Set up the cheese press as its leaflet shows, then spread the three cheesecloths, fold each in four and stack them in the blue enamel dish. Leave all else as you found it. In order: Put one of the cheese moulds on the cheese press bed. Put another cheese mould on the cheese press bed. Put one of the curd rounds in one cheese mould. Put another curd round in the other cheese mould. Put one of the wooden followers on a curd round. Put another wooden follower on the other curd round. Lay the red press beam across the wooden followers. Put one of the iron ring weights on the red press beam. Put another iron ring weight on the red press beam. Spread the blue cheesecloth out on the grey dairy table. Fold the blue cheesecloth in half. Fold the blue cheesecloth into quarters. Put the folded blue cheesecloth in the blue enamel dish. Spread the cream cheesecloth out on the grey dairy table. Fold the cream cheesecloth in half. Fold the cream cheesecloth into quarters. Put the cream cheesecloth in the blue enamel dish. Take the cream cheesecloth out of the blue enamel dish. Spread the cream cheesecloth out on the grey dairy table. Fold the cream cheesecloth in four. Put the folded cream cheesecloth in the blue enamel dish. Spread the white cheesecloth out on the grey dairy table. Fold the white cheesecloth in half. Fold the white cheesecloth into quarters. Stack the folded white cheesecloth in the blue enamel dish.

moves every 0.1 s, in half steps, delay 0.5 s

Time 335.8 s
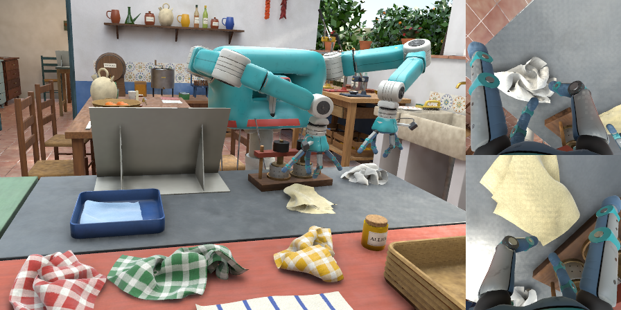C515 R568593549500600500477500597028t500480623i596500609m500521623r404500608e500514547 L632582584498600503542503409027t500520623i595500610m500480623r404500609e674499634

R498522516500494500500
R499526514500494500500
R500526510
R499526506
R499522504
R499516504
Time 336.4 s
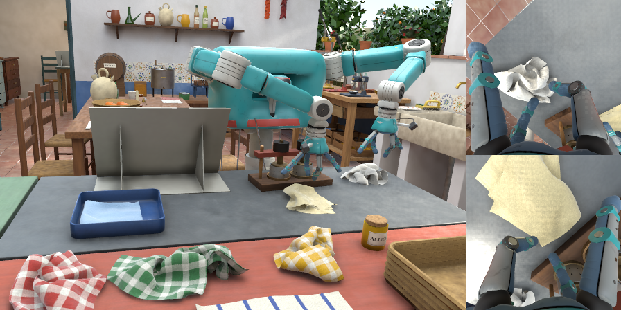C515 R567596551500600501474499597028t500480623i596500609m500521623r404500608e500517548 L632582584498600503542503409027t500520623i595500610m500480623r404500609e674499634

R499512504
hold
hold
hold
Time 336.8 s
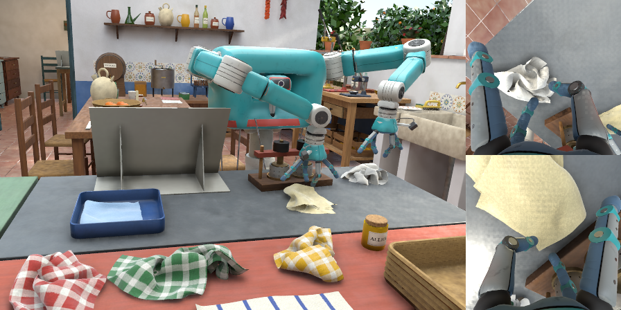C515 R567602552500600501472499596028t500480623i596500609m500521623r404500608e501520548 L632582584498600503542503409027t500520623i595500610m500480623r404500609e674499634

hold
Rt500504500m500495500
Rt500505500
Rm500495500
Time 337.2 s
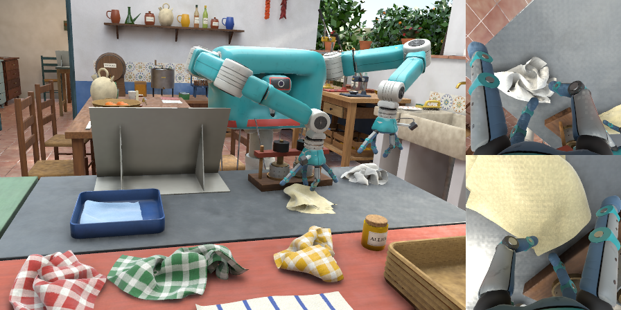C515 R567604553500600501472499596028t500480623i596500609m500521623r404500608e501522548 L632582584498600503542503409027t500520623i595500610m500480623r404500609e674499634

Rt500505500m500494500
Rt500505500m500494500
Rt500505500m500494500
Rt500505500m500494499
Rt500505500m500494499
Rt500505500m500494500
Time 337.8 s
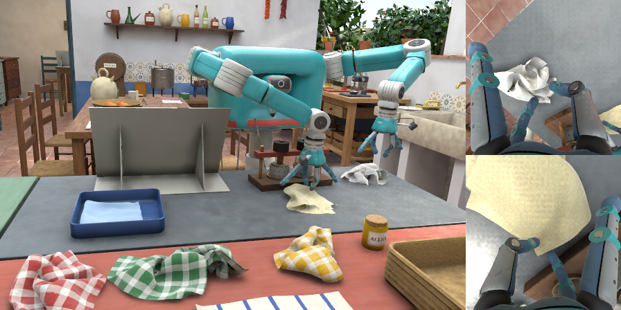C515 R567604553500600501472499596019t500484623i596500609m500517623r404500608e501522548 L632582584498600503542503409027t500520623i595500610m500480623r404500609e674499634

Rt500505500m500495500
Rt500505500m500495501
Rt500506499m500493501
Rt500507499m500491500
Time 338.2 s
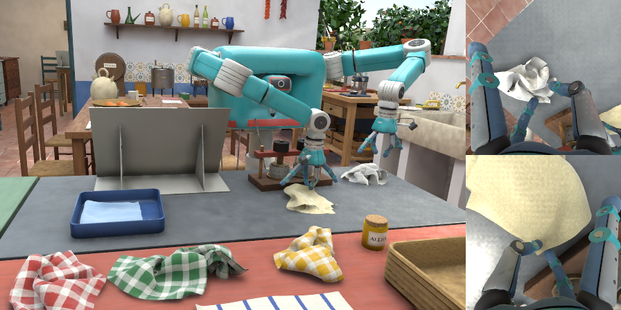C515 R567604553500600501472499596006t500490623i596500609m500510623r404500608e501522548 L632582584498600503542503409027t500520623i595500610m500480623r404500609e674499634

Rt500507496m500485494
Rt500518487i498500502m500467479r502500502
Rt500528477i495500504m500453460r504500503
Rt500530474i493500506m500451453r505500504
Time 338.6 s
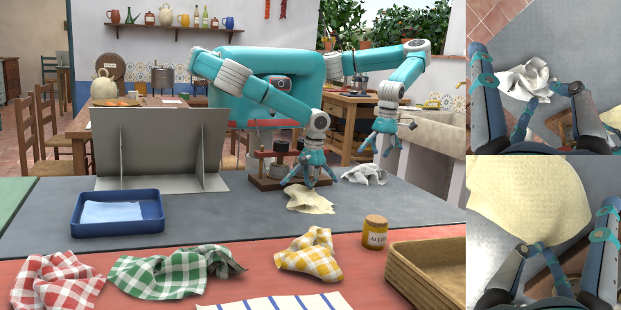C515 R567604553500600501472499596000t500494624i596500609m500507625r404500608e501522548 L632582584498600503542503409027t500520623i595500610m500480623r404500609e674499634

R500492500t500528475r505500504
R498482500i495500504m500452452r505500504
R498472500i495500504r505500504
R496464499r506500504
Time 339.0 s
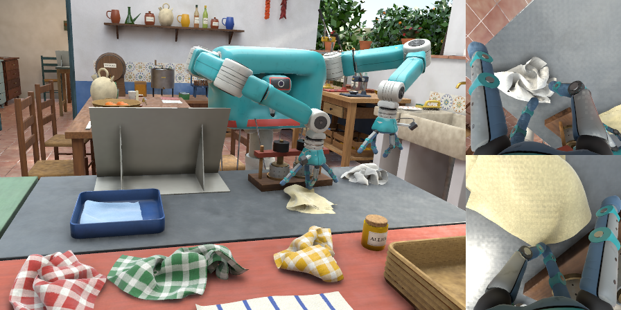C515 R567604553500600501472499596000t500498623i595500610m500504627r405500609e501522548 L632582584498600503542503409027t500520623i595500610m500480623r404500609e674499634

R495460497i497500502r506500504
R492460492500502500500r506500503
R488462489500504500500r506500503
R483464486500508500500t500499500i499500500m500494498r506500503
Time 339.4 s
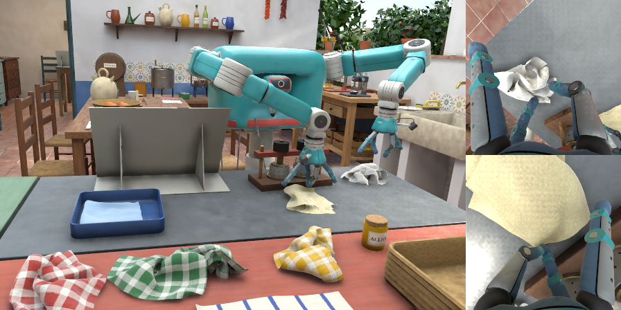C515 R567602552500600500472499596000t500499623i589500615m500504627r411500614e501520548 L632582584498600503542503409027t500520623i595500610m500480623r404500609e674499634

R482466487500508500500i503500497m500499496r497500499
R484470488500508500500t500499499i505500496m500498495r492500495
R488474491500506500500t500502497m500495493r491500495
R489480493500504500500i502500499r495500497
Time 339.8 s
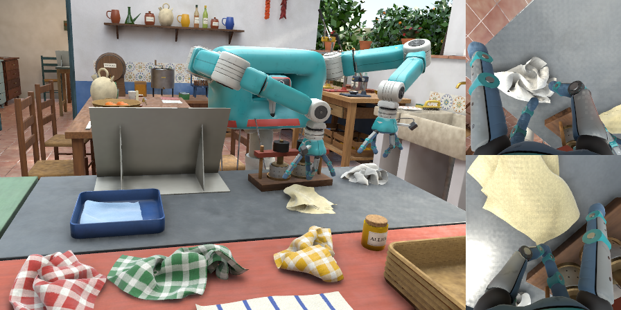C515 R566595551500600500473499596000t500499623i585500618m500504627r417500618e498515547 L632582584498600503542503409027t500520623i595500610m500480623r404500609e674499634

R493488496
Ri499500501r501500501
R500496502i498500501
Rr502500501
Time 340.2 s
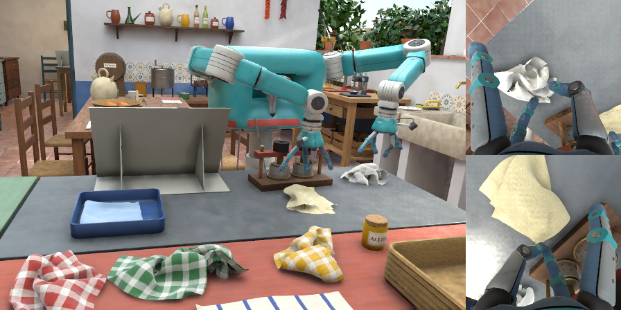C515 R563588548500600500479500598000t500497623i587500615m500506626r415500617e494511545 L632582584498600503542503409027t500520623i595500610m500480623r404500609e674499634

Rm500494497r501500500
R503502505t500498500i501500499m500496497r499500499
R506510508500496500500t500491501i505500497m500504499r495500496
R511522513500492500500t500485502i508500494m500512500r492500494
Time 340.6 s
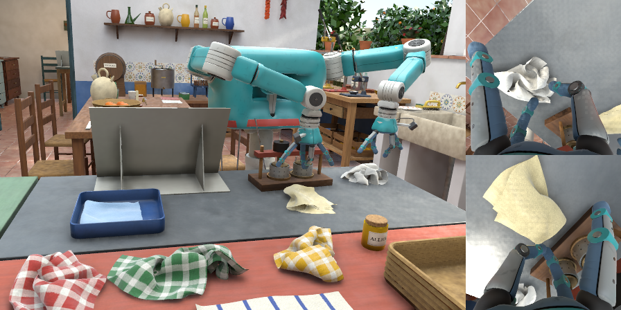C515 R561586547500600501480499598000t500497621i587500616m500506624r413500616e493510545 L632582584498600503542503409027t500520623i595500610m500480623r404500609e674499634

R514528518500488500500t500485501i508500494m500514500r493500494
R516534520500486500500t500491501m500511501r495500496
R516536520498486500500m500505500r497500497
R512534517498490500500m500501500r498500499
R509532513500492500500t500501500
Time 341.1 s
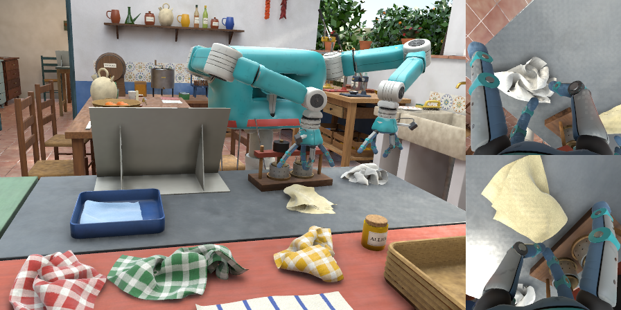C515 R563589548500600501477499597006t500490622i591500613m500509623r410500613e494512546 L632582584498600503542503409027t500520623i595500610m500480623r404500609e674499634

R506526510t500501500m500499500
R502520507500496500500
R501510504t500501500
R500504502
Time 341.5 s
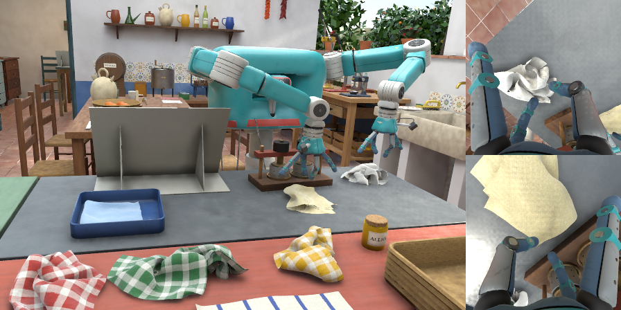C515 R566597552500600500468500595025t500481623i596500609m500519624r404500609e499517547 L632582584498600503542503409027t500520623i595500610m500480623r404500609e674499634

Rm500499500
hold
hold
R500502502
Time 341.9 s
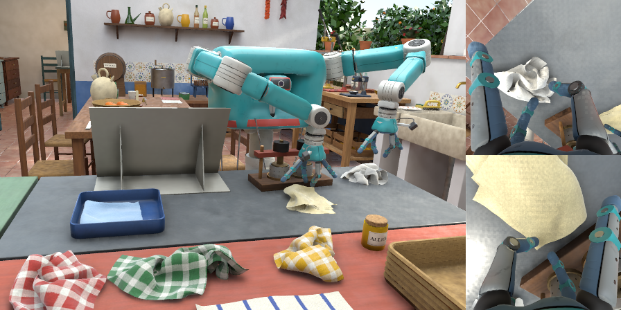C515 R567602553500600500465499594023t500482623i596500609m500518624r404500609e501520548 L632582584498600503542503409027t500520623i595500610m500480623r404500609e674499634

R500512502
R501520504
R501522504
R501514502
R500506502
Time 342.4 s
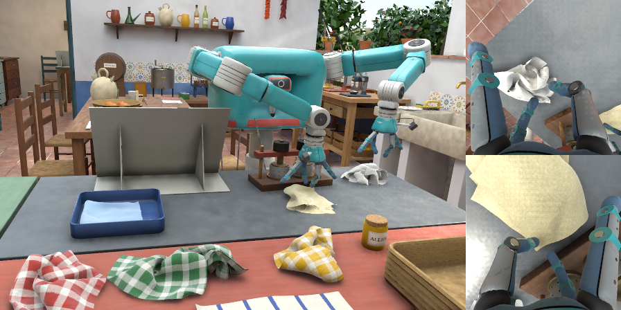C515 R567602553500600500465500594022t500482623i596500609m500517624r404500609e501521548 L632582584498600503542503409027t500520623i595500610m500480623r404500609e674499634

hold
hold
R500496500m500498500
Rt500504501m500494500
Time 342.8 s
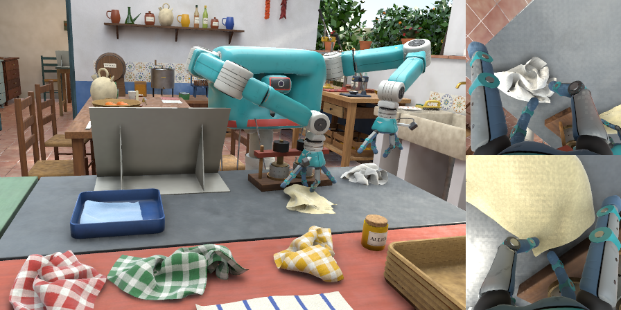C515 R567607554500600500465499594022t500482623i596500609m500517624r404500609e502524549 L632582584498600503542503409027t500520623i595500610m500480623r404500609e674499634

hold
Rt500505500m500494499
Rt500506499m500494499
Rt500506500m500494500
Rt500505500m500495500
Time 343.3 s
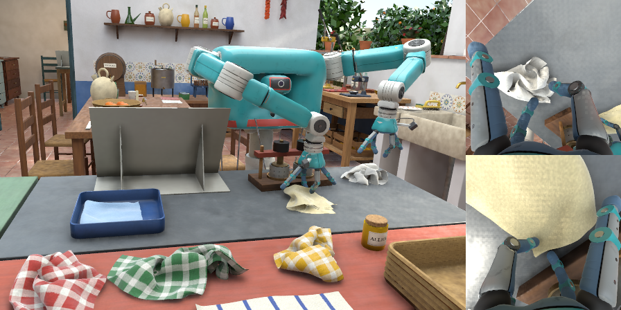C515 R567607554500600500465500594019t500483623i596500609m500516624r404500609e502524549 L632582584498600503542503409027t500520623i595500610m500480623r404500609e674499634

Rt500505500m500495500
Rt500505500m500493502
Rt500505500m500493502
Rt500506499m500492499
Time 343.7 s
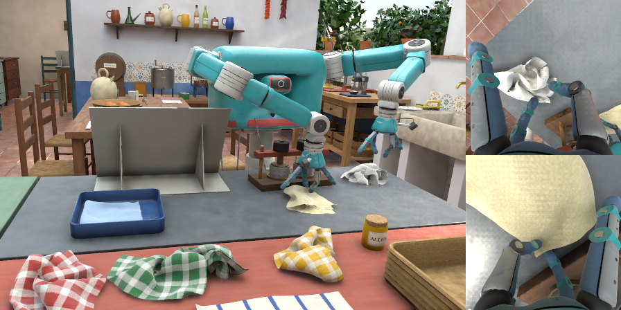C515 R567607554500600500465500594006t500490623i596500609m500509623r404500609e502524549 L632582584498600503542503409027t500520623i595500610m500480623r404500609e674499634

Rt500507499
Rt500511494m500481491
Rt500523484i497500502m500463475r503500502
Rt500532473i495500505m500451455r505500504
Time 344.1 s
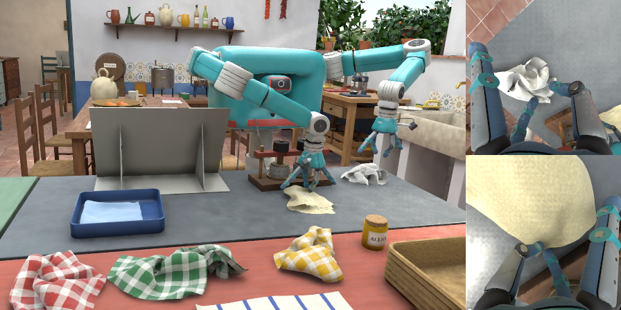C515 R567607554500600500465500594000t500494624i596500609m500507628r404500609e502524549 L632582584498600503542503409027t500520623i595500610m500480623r404500609e674499634

Rt500533471i495500504m500450451r505500504
Ri495500504r505500504
Ri495500504r505500504
Ri495500504r506500504
Ri494500504r506500504
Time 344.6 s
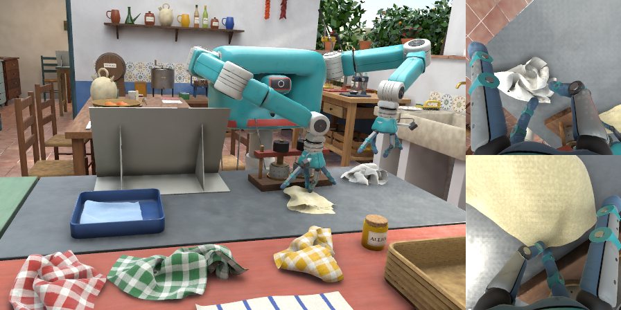C515 R567607554500600500465500594000t500494625i594500610m500505627r406500610e502524549 L632582584498600503542503409027t500520623i595500610m500480623r404500609e674499634

R500492502r506500504
R498484501r506500503
R499474498i496500502r505500503
R499464498500502500500i496500502r504500502
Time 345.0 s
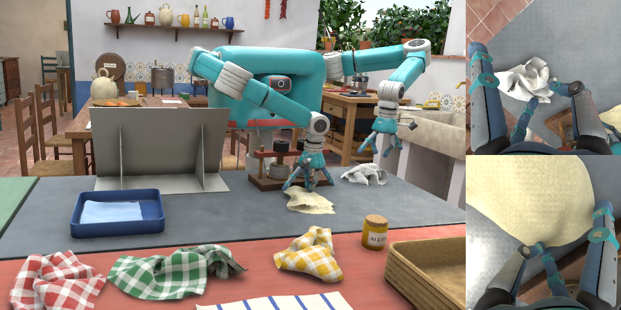C515 R567607554500600500465500594000t500494625i589500615m500505627r411500615e502524549 L632582584498600503542503409027t500520623i595500610m500480623r404500609e674499634

R497460495500504500500i496500502r504500502
R493462494500506500500i496500502
R490464489500508500500i496500502e485472494
R488464489500510500500r502500501e485468494
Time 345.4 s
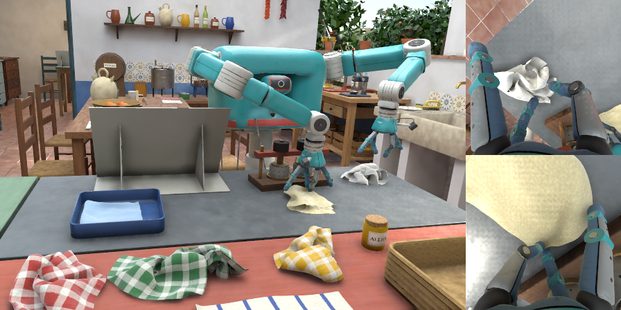C515 R567605554500600500465500594000t500494625i583500618m500505627r419500619e501522548 L632582584498600503542503409027t500520623i595500610m500480623r404500609e674499634

R486466488500510500500i497500501e483474494
R488470489500508500500e485486494
R492474490500506500500r501500500
R493480494500506500500
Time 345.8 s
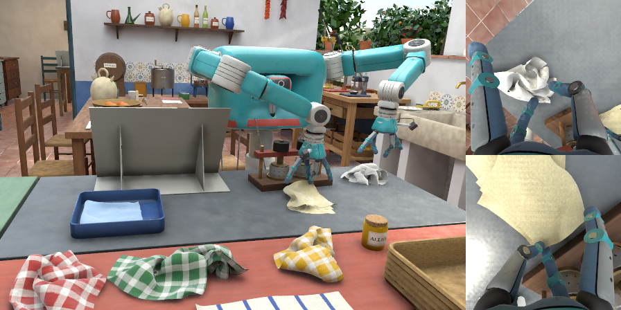C515 R566598552500600500468500595000t500494625i579500620m500505627r423500621e499517547 L632582584498600503542503409027t500520623i595500610m500480623r404500609e674498634

R495486497
hold
hold
R500496502
